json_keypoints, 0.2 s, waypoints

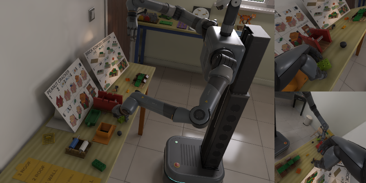R 578 -178 343, 1 0 -100, -12 99 0, 31, tips 17 23 124, 26 71 125, 6 70 124, -13 40 67. L 569 256 20, -14 -20 -97, -82 58 0, 46, tips 17 -15 124, 26 -78 125, 6 -78 125, -13 -40 67. Camera 424 1286 977, 5 -81 -59, -99 -12 7
{"right": {"points": [577.7, -178.5, 462.7, 581.6, -203.3, 342.7, 575.4, -153.1, 342.8], "thumb": [17.0, 23.0, 123.7], "index": [25.7, 70.6, 124.6], "middle": [5.6, 69.6, 124.3], "ring": [-13.1, 40.2, 66.8]}, "left": {"points": [585.9, 279.3, 136.7, 542.3, 274.9, 20.2, 596.4, 236.8, 20.2], "thumb": [17.0, -15.5, 123.8], "index": [26.4, -78.0, 124.8], "middle": [5.6, -78.3, 124.6], "ring": [-13.1, -40.2, 66.7]}}

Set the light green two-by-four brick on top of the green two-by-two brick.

{"right": {"points": [577.8, -178.5, 462.6, 581.7, -203.3, 342.6, 575.4, -153.1, 342.7], "thumb": [16.9, 22.8, 123.7], "index": [25.5, 70.8, 124.4], "middle": [5.6, 69.0, 124.1], "ring": [-13.3, 40.0, 66.5]}, "left": {"points": [586.3, 279.3, 136.4, 544.2, 273.9, 19.9, 595.4, 237.9, 19.8], "thumb": [17.0, -18.5, 123.8], "index": [26.4, -76.0, 124.8], "middle": [5.6, -76.3, 124.6], "ring": [-13.1, -40.2, 66.9]}}
